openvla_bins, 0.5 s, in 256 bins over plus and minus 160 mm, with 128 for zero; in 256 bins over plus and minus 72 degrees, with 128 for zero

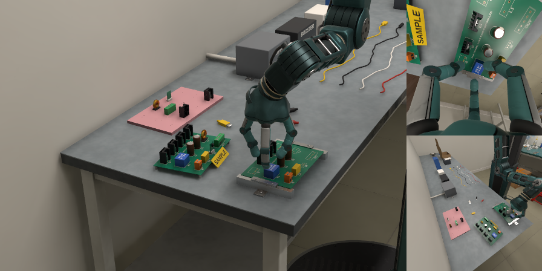R 138 42 1401, 4 88 47, 77 27 -58, 42, tips 0 -29 153, 25 15 152, -26 15 153. Base. Camera 763, -4 -88 -47

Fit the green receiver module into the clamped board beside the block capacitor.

65 76 176 106 130 168 74 128 128 128 128 128 128 128 128 127 128 128 128
